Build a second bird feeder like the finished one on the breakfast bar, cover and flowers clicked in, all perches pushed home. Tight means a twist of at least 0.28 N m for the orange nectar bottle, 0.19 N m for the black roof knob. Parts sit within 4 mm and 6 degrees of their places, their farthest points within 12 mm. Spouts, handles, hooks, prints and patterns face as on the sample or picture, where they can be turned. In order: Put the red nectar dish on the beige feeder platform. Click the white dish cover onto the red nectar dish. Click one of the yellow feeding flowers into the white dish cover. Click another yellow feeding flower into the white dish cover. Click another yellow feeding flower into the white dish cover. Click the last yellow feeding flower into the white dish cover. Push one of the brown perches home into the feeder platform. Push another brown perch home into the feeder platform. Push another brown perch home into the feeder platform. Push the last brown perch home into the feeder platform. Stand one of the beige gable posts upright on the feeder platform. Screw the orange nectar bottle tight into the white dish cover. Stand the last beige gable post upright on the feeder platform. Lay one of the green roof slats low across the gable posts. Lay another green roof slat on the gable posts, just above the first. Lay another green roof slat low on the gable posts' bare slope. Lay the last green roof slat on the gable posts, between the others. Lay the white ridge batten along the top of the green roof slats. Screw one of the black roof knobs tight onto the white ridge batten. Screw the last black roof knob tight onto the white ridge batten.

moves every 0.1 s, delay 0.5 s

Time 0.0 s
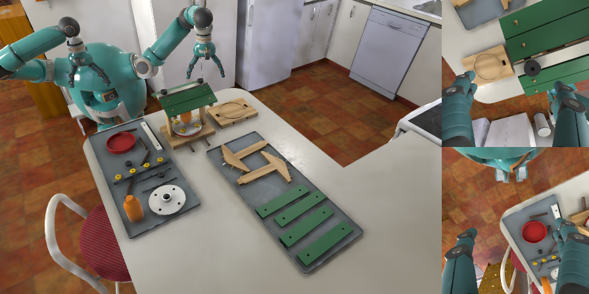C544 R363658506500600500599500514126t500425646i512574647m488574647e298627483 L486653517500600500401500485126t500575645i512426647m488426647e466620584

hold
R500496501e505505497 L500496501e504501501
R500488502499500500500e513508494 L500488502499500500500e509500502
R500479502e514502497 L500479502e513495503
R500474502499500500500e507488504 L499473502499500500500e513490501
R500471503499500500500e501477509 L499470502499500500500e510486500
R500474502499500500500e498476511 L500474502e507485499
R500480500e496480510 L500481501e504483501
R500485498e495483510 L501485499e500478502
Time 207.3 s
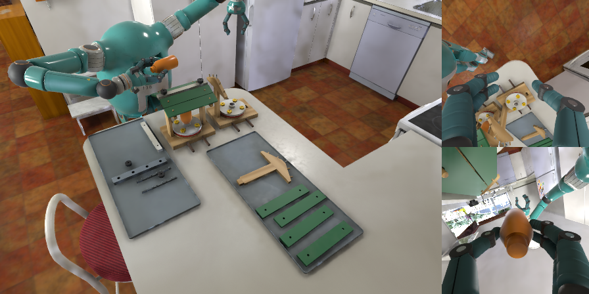C544 R440640508572500569433473569044t500469645i512530646m488531646e325629475 L522641605500600501599500485055t500537645i512465647m488464647e502615669

B491511494
B496505497
hold
hold
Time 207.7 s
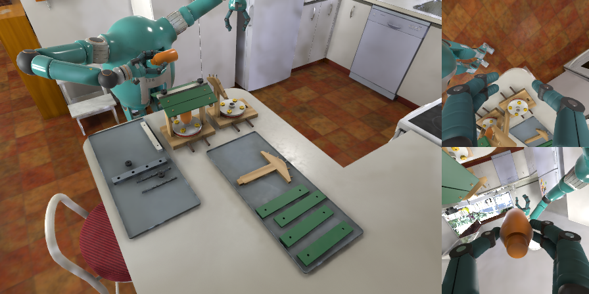C544 R438640524575500566436473572044t500469645i512530646m488531646e322629496 L524641617500600500598500481055t500537645i512465647m488464647e507616681

hold
hold
R501501502501500501500 L497499497498496503500t500502500i500498500m500499500
R503504504502500502500 L492497490496491506500t500507500i500493500m500494500
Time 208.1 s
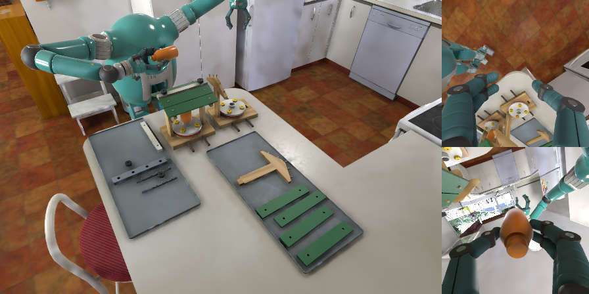C544 R438640530576500565438473573044t500469645i512530646m488531646e320629504 L525641621500600500598500479055t500537645i512465647m488464647e510616685

R508506508503500503500 L484497481493484513500
R511506510 L477499473490477519500m500495500
R511504510501500501500 L473501469490472523500
R508502508 L471502467491471526500
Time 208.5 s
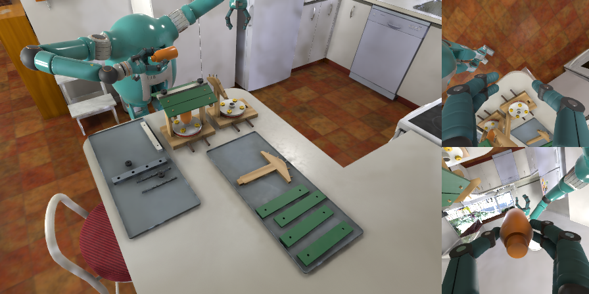C544 R437640529576500565438473573044t500469645i512530646m488531646e320629504 L525641621500600501598500479055t500537645i512465647m488464647e509616685

L470502466493472528500
L470502466494473529500
L470503466496474531500
R500500500 L470503466498476533500
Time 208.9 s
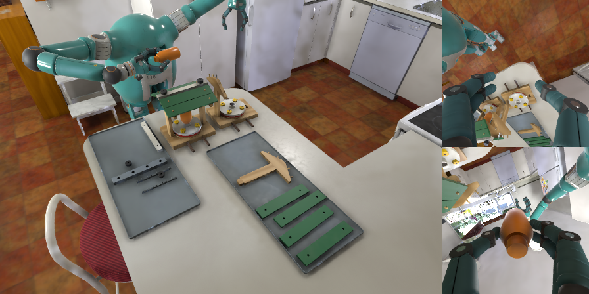C544 R440642532576500565438469572044t500469645i512530646m488531646e323630503 L518640613484598489599516501067t500543645i512459647m488459647e510615684

L471504466500478534500
L470504466501480535500
L469504466502483537500e503502495
L469504465503485538500
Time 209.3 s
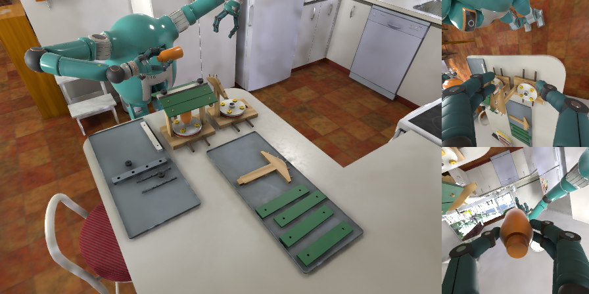C544 R442643534576500565438469572044t500469645i512530646m488531646e325630502 L505641598457584467577554535068t500543645i512458647m488458647e511617684

L470504465504487538500
L469506466505490538500
L469505467505493533500
L470504469504495527500
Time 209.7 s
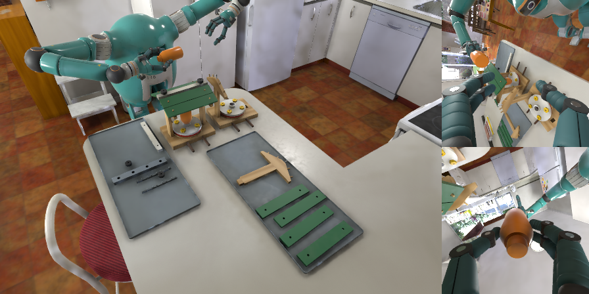C544 R442643534576500565439468572044t500469645i512530646m488531646e325630502 L491641583435556449528580553068t500543645i512458647m488458647e512620684

L472503473502497518500
L474502477501499510500e507501474
L481500484e504500480
L488500490e502500487
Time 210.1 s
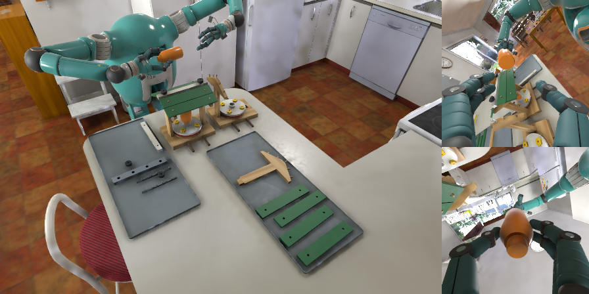C544 R442643534576500565439468572044t500469645i512530646m488531646e325630502 L478642568424520438472576558068t500543645i512458647m488458647e515621677

L495501496
hold
hold
hold
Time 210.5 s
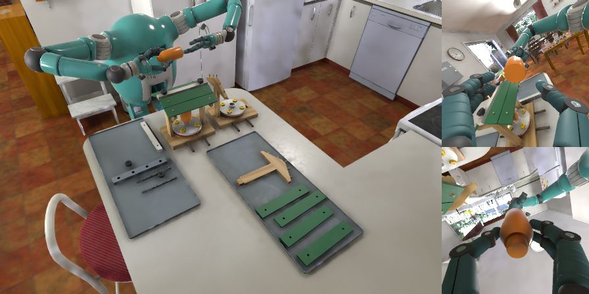C544 R442643534576500565439469572044t500469645i512530646m488531646e325630502 L466642556424500435449562560068t500543645i512458647m488458647e520624665

L497500498
L494499496500501501500
L490499492499501501500
L487499489499501500500
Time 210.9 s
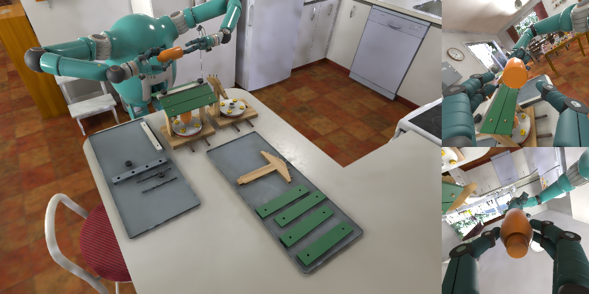C544 R442643534576500565438469572044t500469645i512530646m488531646e325630502 L463642553424500435449562560068t500543645i512458647m488458647e520624662

L484500488
L484500488
L488500490
L493500494
L497500497
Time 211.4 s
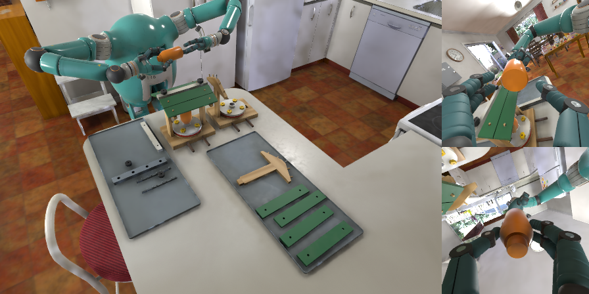C544 R442643534576500565438469572044t500469645i512530646m488531646e325630502 L460642551423499436449562560068t500543645i512458647m488458647e521624659

hold
L500500500
hold
hold
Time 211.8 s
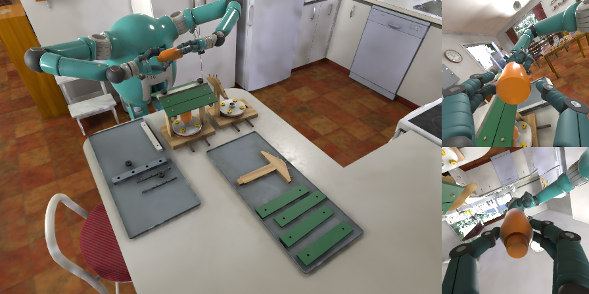C544 R442643534576500565438469572044t500469645i512530646m488531646e325630502 L454642546423499436450562560068t500543645i512458647m488458647e521625652

hold
L500499500
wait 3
Lt500491500i500508500m500508500
Lt500488500i500512500m500512500
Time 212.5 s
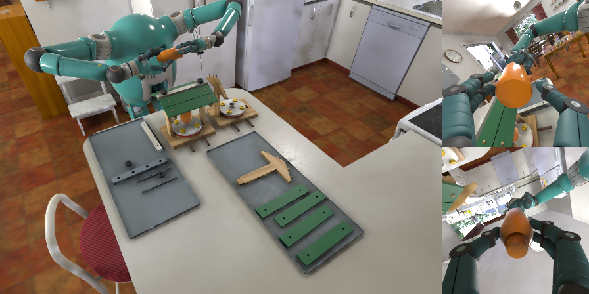C544 R442643534576500565438469572044t500469645i512530646m488531646e325630502 L453642545423499436449562560068t500543645i512458647m488458647e522625651

Lt500488500i500512500m500512500
Lt500497500i500503500m500503500
Lt500487497i500510498m500510498
Lt500475492i500518495m500520495
Lt500468488i500524493m500526492
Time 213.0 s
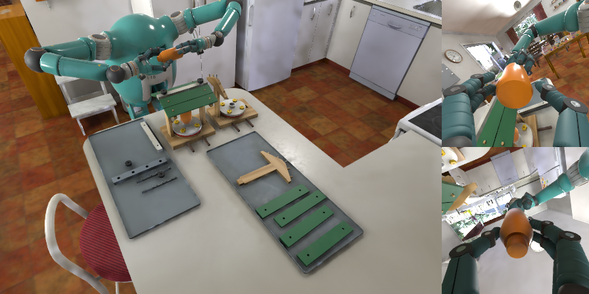C544 R442643534576500565438469572044t500469645i512530646m488531646e325630502 L453642545423499436449562560061t500540645i512461647m488461647e522625651

hold
Lt500469488i500524493m500527492
Lt500470489
Lt500471489i500523493m500526492
Lt500472490i500522494m500525493
Li500521494
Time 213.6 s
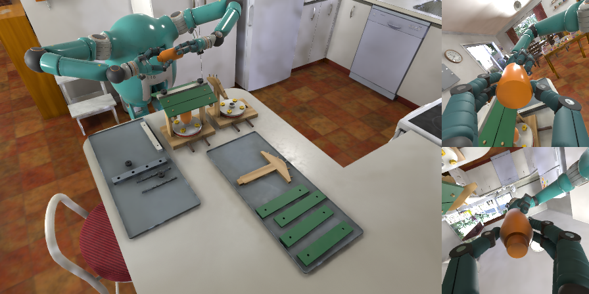C544 R442643534576500565439468572045t500469645i512530646m488531646e325630502 L453642545423499436449562560043t500530645i512471646m488469647e522625651

Rt500510498i500491498m500491498 Lt500473490m500524493
Rt500501500i500499500m500499500
Rt500499500i500502500m500502500
Rt500498500i500503500m500503500
Rt500497500i500504500m500504500
Rt500492500i500508500m500508500
Rt500492500
Rm500505500
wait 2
L503500502
L508500506
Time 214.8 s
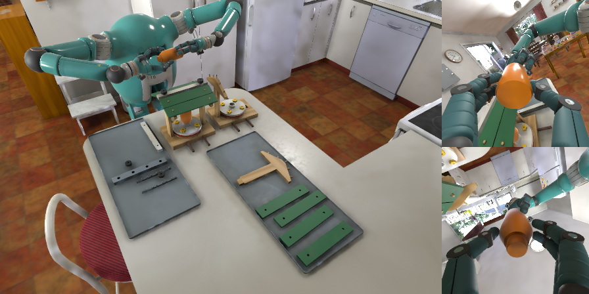C544 R442643534576500565438469572058t500463645i512537646m488537647e325630502 L453642545423499436449562560043t500530645i512471646m488469647e522625651

L517497513501500497500
L527493522504501492500
R497499498 L536489528507501485500
R493500494 L544487531510502478500
R488501490500501501500 L550489527512502474500
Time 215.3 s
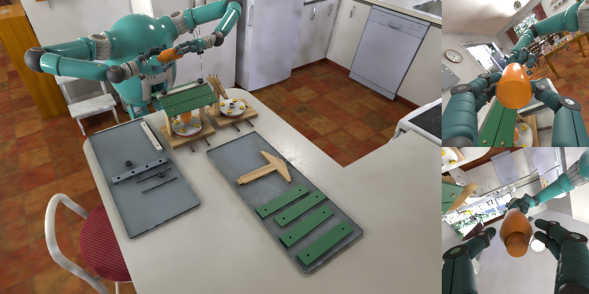C544 R442643534576500565438469572065t500458645i512540646m488540646e325630502 L454642546423499436449562560043t500530645i512471646m488469647e521625652

R483503488500502502500 L556493519514502471500
R487506498498506503500 L557498506515503471500
R499511515496511506500 L555502492516505471500e493474463
R514516526494515508500 L548509479515506472500e491472447
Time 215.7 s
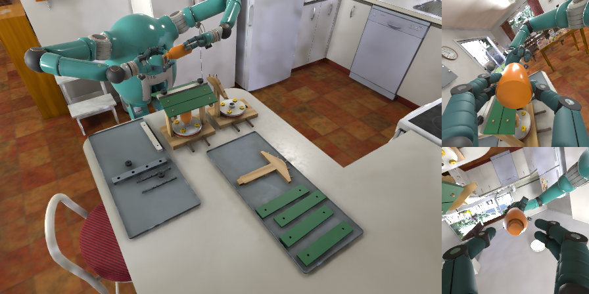C544 R442643534576500565438469572065t500458645i512540646m488540646e324630502 L464640554423511437457564564043t500530645i512471646m488469647e518618663

R528520530493518510500 L540517470515506473500
R537522530493520511500 L532525465515506475500
R542523526493520511500 L525532465515507476500
R544523523493520510500 L520538466515507476500
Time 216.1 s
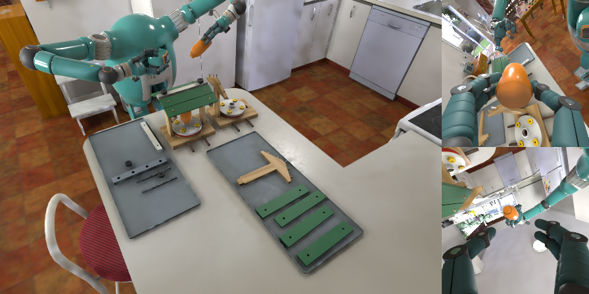C544 R436644531579503561443468575065t500458645i512540646m488540646e318629505 L487638563434552445486562577043t500530645i512471646m488469647e513609668

R542523523492520510500e584503483 L514541469514507478500
R539524526493520510500 L510542472514507480500
R539528526493521510500 L508543476512506482500
R540532523492522510500 L506542481510505485500
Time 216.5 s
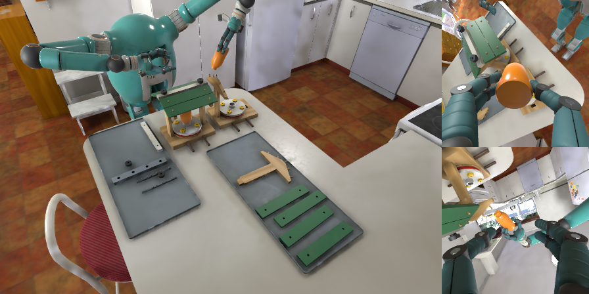C544 R447653542590519539468469589065t500458645i512540646m488541646e324627503 L506645553457583465513544589043t500530645i512471646m488469647e509600644

R542536514492523510500 L504535487507504490500
R545537501492523510500 L502524494503502495500
R545535489492522510500e562508539 L500512498
R543531482493520509500e546509535 L500504500500500499500
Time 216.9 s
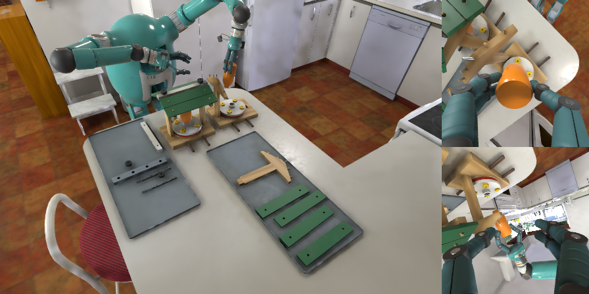C544 R465663552593535510499475597065t500458645i512540646m488541646e358628496 L514662540484598489532516593043t500530645i512471646m488469647e502601618

R534524482495515506500e531510526
R522516487497508503500
R510509492499503502500
R504503497
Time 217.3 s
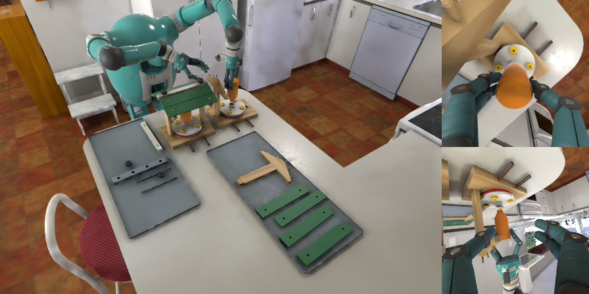C544 R483678557584548476534488593065t500458645i512540646m488541646e399632509 L517676535499600500538500592043t500530645i512471646m488469647e497607606

R501501499500500500500
R500500500
hold
Rt500505500i500495500m500495500 L500501500500498500500
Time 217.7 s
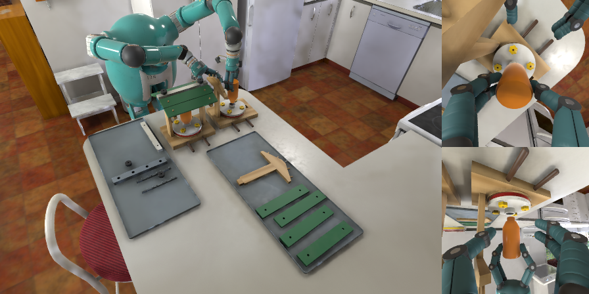C544 R498689550572553455554500584065t500458645i512540646m488541646e413635520 L517677535500600500538500592043t500530645i512471646m488469647e497607605

L500502499500493500500
Rt500505500m500495500 L499504499500488500500
Rt500505500i500495500m500495500 L499507499500484500500
Rt500505500i500495500m500495500 L499508499500486500500
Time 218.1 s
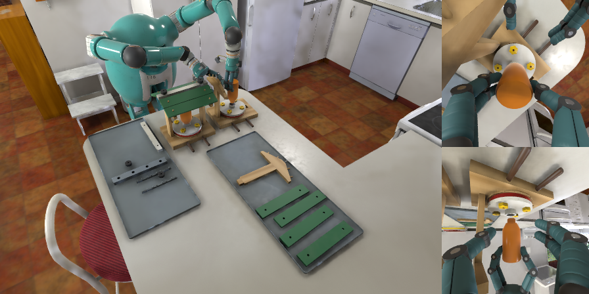C544 R498690549571553454554500584065t500458645i512540646m488541646e414636520 L517677535500600500538500592043t500530645i512471646m488469647e497607606

Rt500505500m500495500 L500507499499492500500
Rt500505500i500495500m500495500 L500506499
Rt500505500i500495500m500495500 L500504500
Rt500505500m500495500
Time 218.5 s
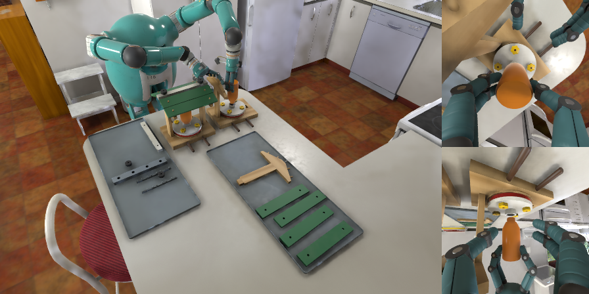C544 R498690549571553454554500584057t500463645i512536646m488536646e414636520 L517678534500600500529500596043t500530645i512471646m488469647e497608605

Rt500505500i500495500m500495500 L500501500
Rt500505500i500496500m500495500
Rt500504500i500496500m500495500
Rt500504500i500496500m500495500
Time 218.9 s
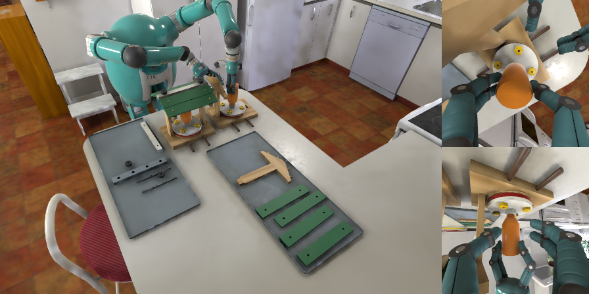C544 R498690549571553454554500584046t500468645i512531646m488531647e414636520 L516681534500600499516501599043t500530645i512471646m488469647e497608605

Rt500504500i500496500m500495500
Rt500504500i500496500m500495500 L500500500500504501500
Rt500504500i500496500m500495500 L500502500500514500500
Rt500504500i500496500m500495500 L500504500500526500500
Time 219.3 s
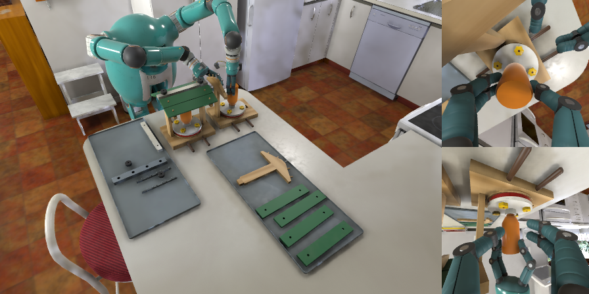C544 R498690549571553454554500584035t500474645i512526646m488526647e414636520 L516682534500600499516501599043t500530645i512471646m488469647e497608605

Rt500504500i500496500m500495500 L500504500500536500500
Rt500504500i500496500m500495500 L500505500501543500500
Rt500504500i500496500m500495500 L500505499501545500500
Rt500504500i500496500m500495500 L500505499500545500500
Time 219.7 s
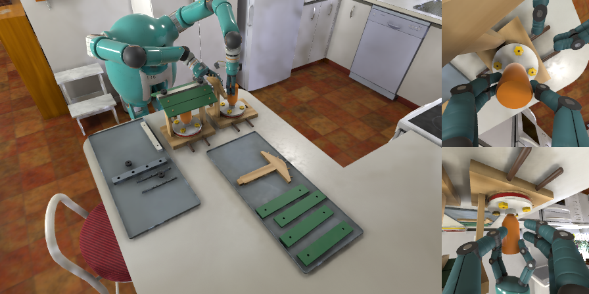C544 R498690549571553454554500584025t500479645i512522646m488520647e414636520 L516682534500600499518501598043t500530645i512471646m488469647e497608605

Rt500504500i500496500 L500505499500546500500
Rt500503500i500496500 L499504500501547500500
Rt500500501i500498500 L499504499501546500500
Rt500504499i500497499m500496499 L499504499501546500500
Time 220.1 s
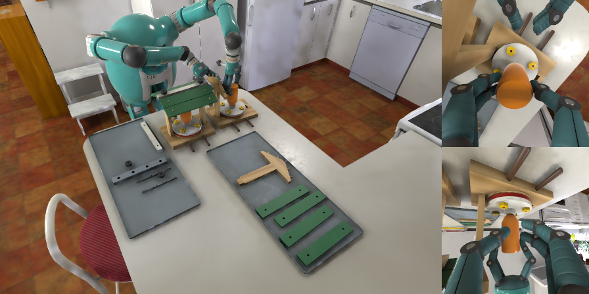C544 R498690549571553454554500584015t500484645i512517646m488514647e413636520 L517683534500600499562501578043t500530645i512471646m488469646e500611605

Rt500501500i500498500m500500501 L500504499500546500500
Rt500505498i500497499m500497499 L499504500500546500500
Rt500499500i500499500m500502500 L499503500500546500500
Ri500499501 L499504500500546500500
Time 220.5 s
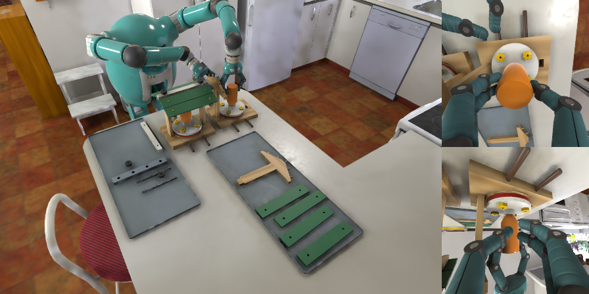C544 R498690549571553454554500584006t500488645i512513646m488510647e414636520 L517683534500600499597500523043t500530645i512471646m488469646e502614606

Rt500498501i500500501 L500504500500546499500
L499503500501546499500
L499504501501546500500
L499504501500546500500
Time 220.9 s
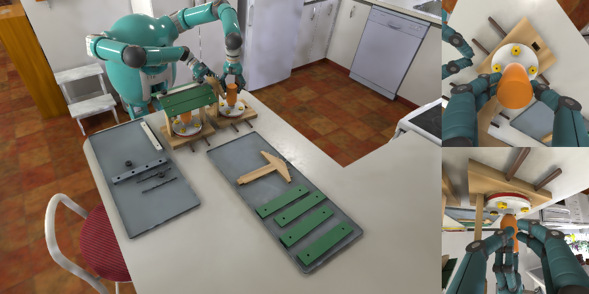C544 R498690549571553454554500584002t500490645i512510646m488508647e414636520 L517683534500600499591500458043t500530645i512471646m488469646e504617607

L500504501500546500500
L500504501500546500500
L500504501500546500500
L500504501500545500500
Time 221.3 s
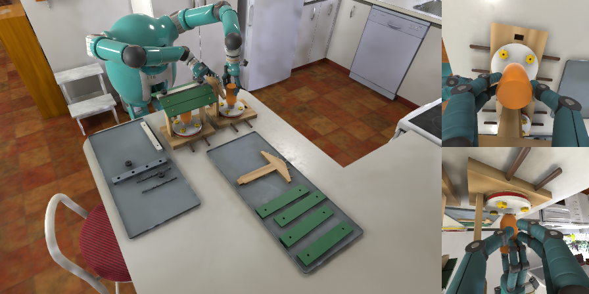C544 R498690549571553454554500584003t500489645i512510647m488510646e413636520 L516683533500600500544500410043t500530645i512471646m488469646e506620607

L500504501500545500500
L500504502500546500500
L500504502500546500500
L501504502500546500500
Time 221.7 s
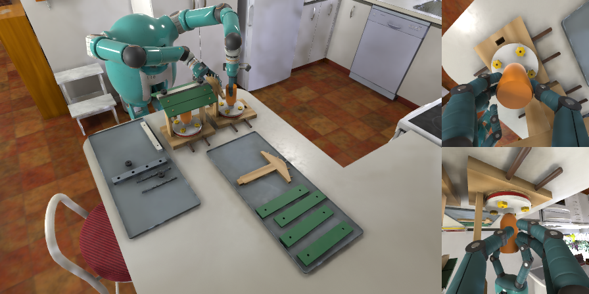C544 R498690549571553454554500584003t500489645i512510647m488510646e413636520 L516683533500600500478500402043t500530645i512471646m488469646e507622607

L501504501500546500500
L501504501500546500500
L501504501500546500500
L501505502500540500500
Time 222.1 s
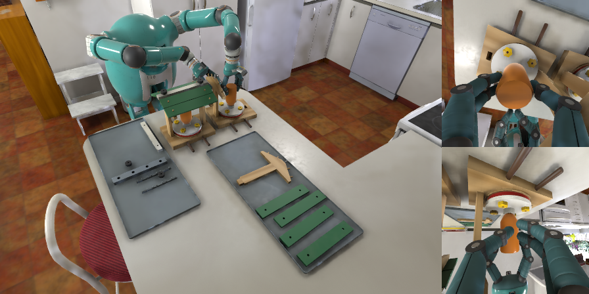C544 R498690549571553454554500584003t500489645i512510647m488510646e413636520 L516683533500600500423499437043t500530645i512471646m488469646e508625607

L501505501500533500500
L502505501501521500500
hold
hold
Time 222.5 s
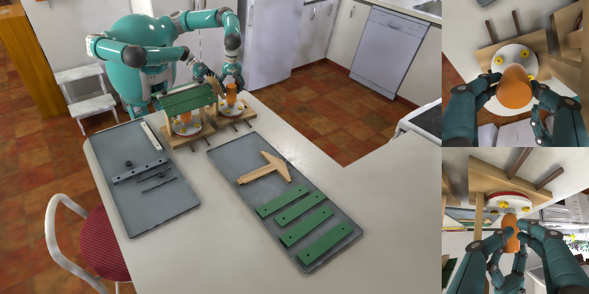C544 R498690549571553454554500584003t500489645i512510647m488510646e414636520 L516683534500600499400500499043t500530645i512471646m488469646e509627608

L501500500500500500500
hold
hold
L500501500
